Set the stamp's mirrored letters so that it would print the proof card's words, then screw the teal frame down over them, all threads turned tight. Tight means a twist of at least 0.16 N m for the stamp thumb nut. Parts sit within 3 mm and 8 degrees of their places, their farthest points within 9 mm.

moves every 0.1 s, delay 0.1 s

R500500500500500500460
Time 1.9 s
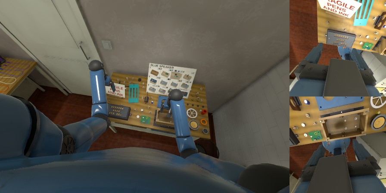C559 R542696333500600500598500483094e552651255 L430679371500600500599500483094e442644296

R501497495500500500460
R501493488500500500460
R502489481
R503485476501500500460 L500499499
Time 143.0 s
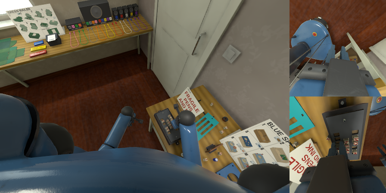C559 R551689308503599516409509460013e556652222 L472726322500600500551500586020e445653248

R500505500
R500503499
R500502498
R499501498
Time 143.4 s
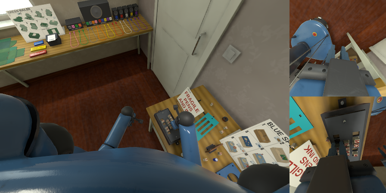C559 R551691307503599516409509460013e556652221 L472726322500600500551500586020e445653248

R500501499495499501500
R500502501490499502500
R500504502489500502500
R500504502491500502500
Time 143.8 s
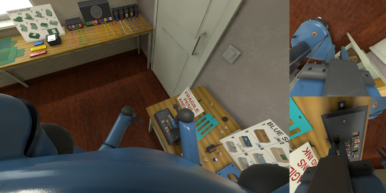C559 R551692308501600506409504459013e556652225 L472726322500600500551500586020e445653248

R500501501495500501500
hold
R500500500
R500500500500500500500
R500500500500500500507
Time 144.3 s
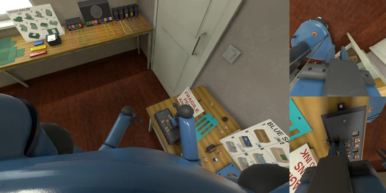C559 R551693308500600500409500459013e555653231 L472726322500600500551500586020e445653248

hold
hold
hold
R500498500
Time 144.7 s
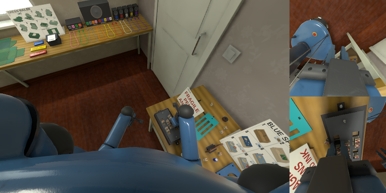C559 R551693308500600500409500459020e555653230 L472726322500600500551500586020e445653248

R500491500500499500500
R501483501501496500500
R503479503505485500500
R506479505508474499505
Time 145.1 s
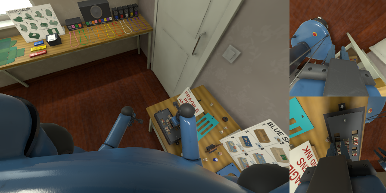C559 R551688308500600502411501453020e555653231 L472726322500600500551500586020e445653247

R510484506507468498500
R513489506505465497500
R515495507502464496500
R514500507500464495500
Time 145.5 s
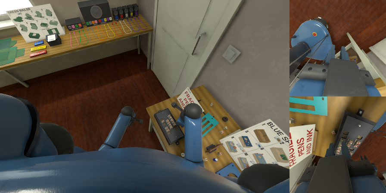C559 R556682311500599511445509417025e555653230 L472726322500600500551500586020e445653248

R513504505498464496500
R511508503496464497500
R507513501494465497500
R504516500493466498500
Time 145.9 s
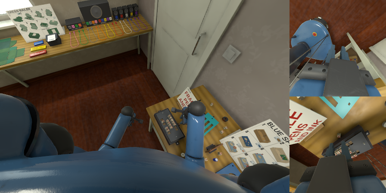C559 R561685313500600505504505400025e554653235 L472726322500600500551500586020e445653248

R502518500495469499500
R501517500497475500500
R500514499499484500500
R500511499500491500500
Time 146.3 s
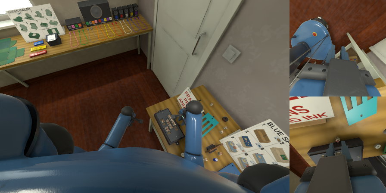C559 R562692313500600500539500408025e555653236 L472726322500600500551500586020e445653247

R500507499
R500503500
hold
R499501500
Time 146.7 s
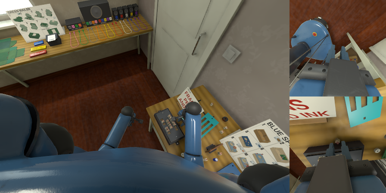C559 R562695313500600500544500410025e554653235 L472726322500600500551500586020e445653248

hold
hold
hold
R501508501
R502517502
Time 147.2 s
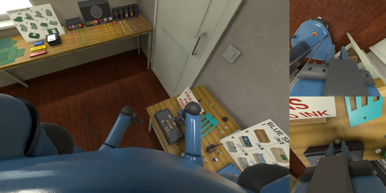C559 R562696313500600500544500410025e554653235 L472726322500600500551500586020e445653248

R501518501
R500514500500500500497
R500508500
R500503500
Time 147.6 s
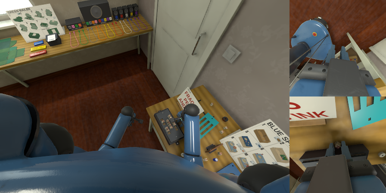C559 R562703313500600500544500410025e554653235 L472726322500600500551500586020e445653247

hold
hold
R500500500501500500497
hold
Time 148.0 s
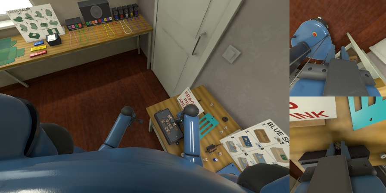C559 R562703313500600500544500410022e554653235 L472726322500600500551500586020e445653248

R500499500500500500497
hold
hold
hold
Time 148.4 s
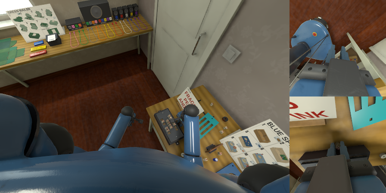C559 R562703313500600500544500410018e554653234 L472726322500600500551500586020e445653248

R501496501
R504493501
R510495503
R514500504
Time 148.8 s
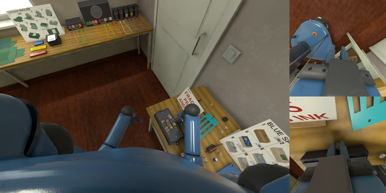C559 R564701314500600500543500410018e554653235 L472726322500600500551500586020e445653248

R510504503
R503506501
R500504500
hold
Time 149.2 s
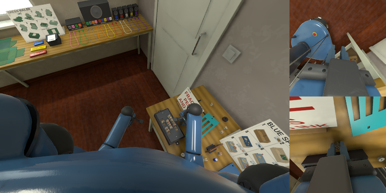C559 R567703315500600500544500410018e554653236 L472726322500600500551500586020e445653247

R500500500
hold
hold
R500500500500500500508
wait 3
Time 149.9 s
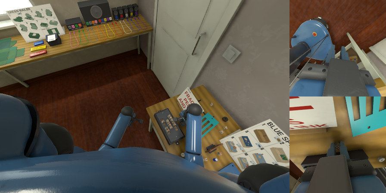C559 R567703315500600500544500410018e555653236 L472726322500600500551500586020e445653248

hold
hold
R500495500
R500487500500502500500
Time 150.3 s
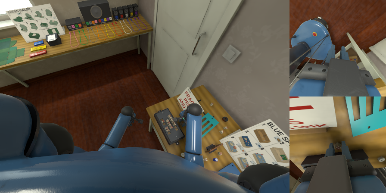C559 R567703315500600500544500410026e555653236 L472726322500600500551500586020e445653248

R499483500500510500500
R498486500500522500500
R497490500500531500497
R496492500500535500500
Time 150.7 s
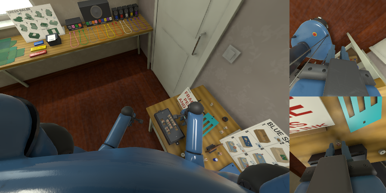C559 R567697315500600500527500404026e555653237 L472726322500600500551500586020e445653248

R495493501500533500500
R494494501500528500500
R495497500500521500500
R497503499500512500497
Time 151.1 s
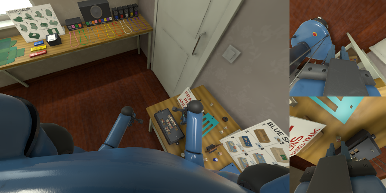C559 R564694315500600500479500402023e555653238 L472726322500600500551500586020e445653248

R498505499500505500500
R499503500
hold
R500501500500500500500
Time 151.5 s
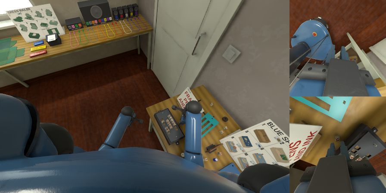C559 R563696315500600500467500405020e555653237 L472726322500600500551500586020e445653248

hold
R500500500
hold
hold
R501508500500501500500
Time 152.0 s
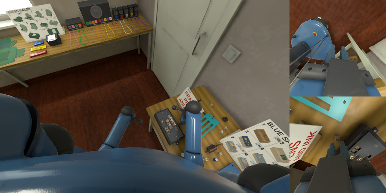C559 R563696315500600500467500405020e555653237 L472726322500600500551500586020e445653248

R501516500
R500517499
R500513500500501500497
R500508500
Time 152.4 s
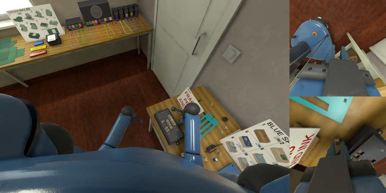C559 R564703315500600500466500406020e555653236 L472726322500600500551500586020e445653248

R500503500
R500501500
R500500500500500500497
hold
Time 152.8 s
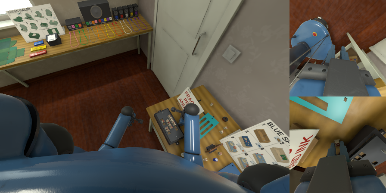C559 R564704315500600500466500406014e555653236 L472726322500600500551500586020e445653248

R500500500500500500497
hold
hold
R500490500
R500480500500497500500
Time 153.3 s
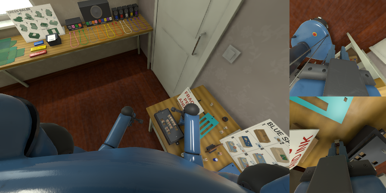C559 R564704315500600500466500406013e555653236 L472726322500600500551500586020e445653248

R500477500499486500500
R500479499498474499500
R500482499498468498500
R499485498499465498500
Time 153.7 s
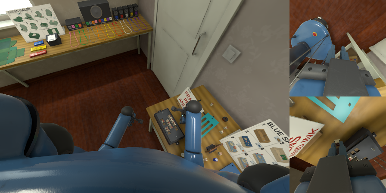C559 R564694315502600499493499400013e555653239 L472726322500600500551500586020e445653248

R498487497499464498500
R496490495500465497500
R495492494501465497500
R495493494500464497500
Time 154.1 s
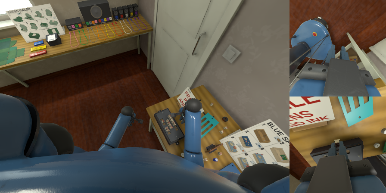C559 R563689314506600500539498408013e555653237 L472726322500600500551500586020e445653247

R495493494499464497500
R495494493499465498500
R494494493500465498500
R494494494501464498500
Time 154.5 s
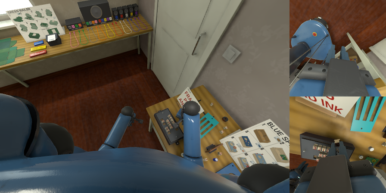C559 R560686311509600503582495442013e555653233 L472726322500600500551500586020e445653248

R493495493501464498500
R491495492502465498500
R491495491502466499500
R491495491502468499500
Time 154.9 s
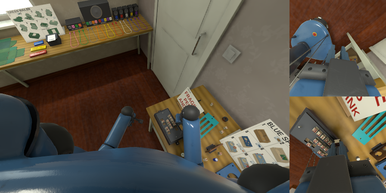C559 R557683307508599511600492500013e555652225 L472726322500600500551500586020e445653248

R491498492502474499500
R492502492501479500500
R495505495501487500500
R498507498501493500500
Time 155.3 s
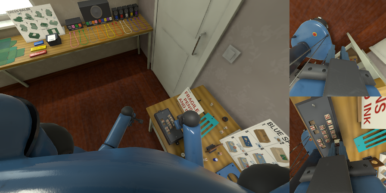C559 R553683304504599516593491534013e556652220 L472726322500600500551500586020e445653248

R500506500500497500500
R500503500
R500501500
hold
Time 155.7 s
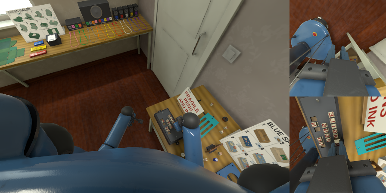C559 R553685304503599516591491540013e556651218 L472726322500600500551500586020e445653247

hold
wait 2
R500508499
R500515499
R500514499
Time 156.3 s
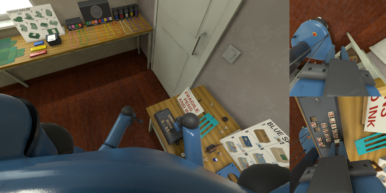C559 R553688303503599516591491540013e556651217 L472726322500600500551500586020e445653247

R500509500
R500505500501500499500
R499503499
R499501498500500500500
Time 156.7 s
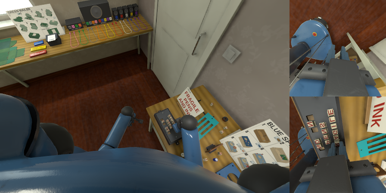C559 R553691303503599517591490540013e556651216 L472726322500600500551500586020e445653248

R499501498499500501500
R500502499495500501500
R500503500490500502500
R500503501489500502500
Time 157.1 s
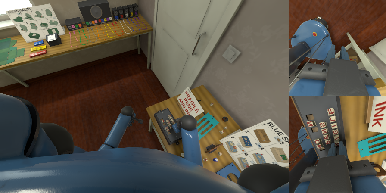C559 R553692303502599512591493540013e555652220 L472726322500600500551500586020e445653248

R500503502490500502500
hold
hold
R500501500500500500500
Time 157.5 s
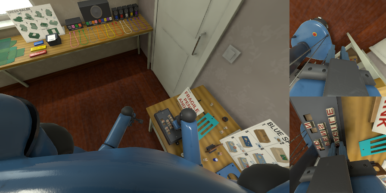C559 R553693303500600500591500541013e555652225 L472726322500600500551500586020e445653247

hold
R500501500500500500507
hold
hold
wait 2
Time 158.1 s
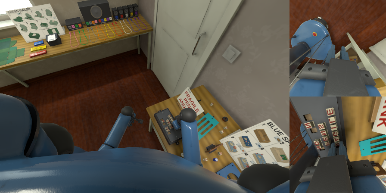C559 R553693303500600500591500541019e555653225 L472726322500600500551500586020e445653248

hold
R501498500
R502490500500499500500
R506481499501496500500
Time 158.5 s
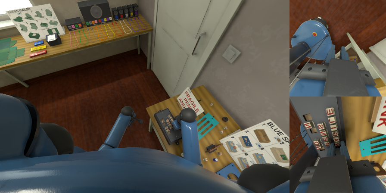C559 R553692303500600500591500541020e555653226 L472726322500600500551500586020e445653248

R525479498504486499500
R546481497506476497506
R558486498505471496500
R563491502503469495500
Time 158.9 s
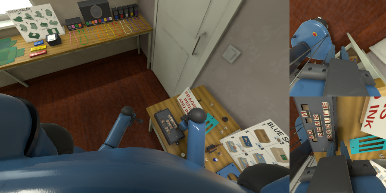C559 R564685303501600506581496558020e553652224 L472726322500600500551500586020e446653247

R564496511501472494500
R560500521499476495500
R548503531496477497500
R535505538495477499500
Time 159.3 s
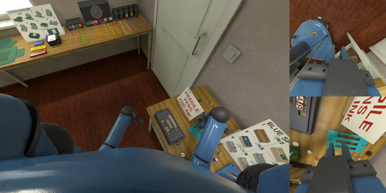C559 R593683309503600509546491588026e557653242 L472726322500600500551500586020e445653248

R523507539494477501500
R513508536494478501500
R507508532497480501500
R505509529499482500500
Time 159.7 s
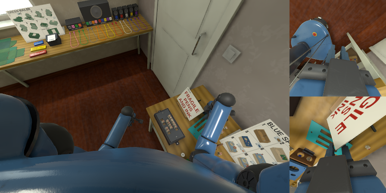C559 R602686323501600501517499599026e565651256 L472726322500600500551500586020e445653247

R504513523500484500500
R503516517500486500500
R501516509501491500500
R500514503501495500500
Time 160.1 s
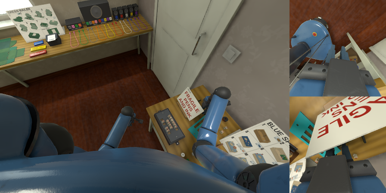C559 R604692334500600499489501599026e569648265 L472726322500600500551500586020e445653247

R500509499
R500503499
hold
R500500500
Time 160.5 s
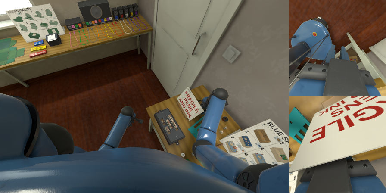C559 R604696335500600500487500599026e568648264 L472726322500600500551500586020e445653248

hold
hold
R500508501500499499500
R500517501
R500517500
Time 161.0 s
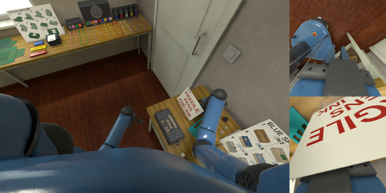C559 R604700335501600500486500599026e568648264 L472726322500600500551500586020e445653248

R500513500500500500497
R500508500
R500504500
hold
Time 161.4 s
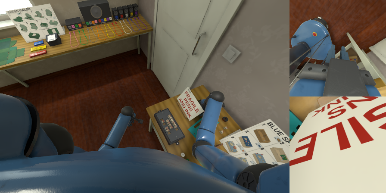C559 R604704335500600500486500599026e568648264 L472726322500600500551500586020e445653247

hold
R500499500500500500497
hold
R500500500500500500497
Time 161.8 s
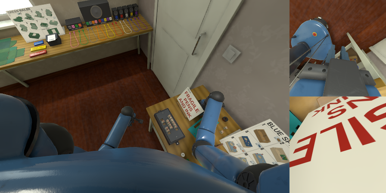C559 R604704335501600500486500599020e568648264 L472726322500600500551500586020e445653248

hold
R500500500500500500497
hold
R500499500500500500497
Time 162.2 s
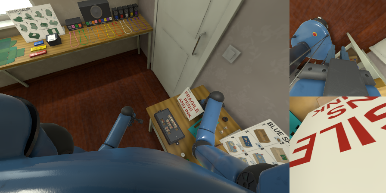C559 R604704335501600500486500599014e568648264 L472726322500600500551500586020e445653248

hold
R500497500
R500491500
R502485500
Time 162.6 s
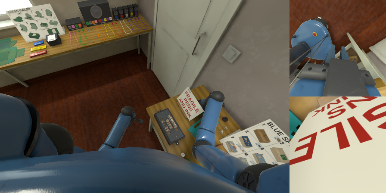C559 R604703335500600500486500599013e568648264 L472726322500600500551500586020e445653247

R507481501
R511476502
R510468501500500501500
R505465492501501501500
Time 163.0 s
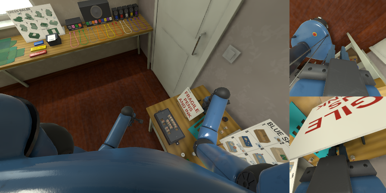C559 R608691335500600500486500599013e570647266 L472726322500600500551500586020e445653247

R496473472503502500500
R487484454505504499500
R481491447507508499500
R474494449507513500500
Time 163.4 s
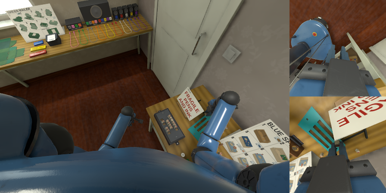C559 R604682322501600506491494599013e566650257 L472726321500600500551500586020e445653247

R463496457505521503500
R455497468503528505500
R452498483501532507500
R451499495500534508500
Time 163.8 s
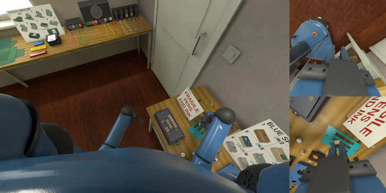C559 R588680305500599514526487596013e553653235 L472726322500600500551500586020e445653248

R450500503498534507500
R447500506498533505500
R443500507500532504500
R441501507501528502500
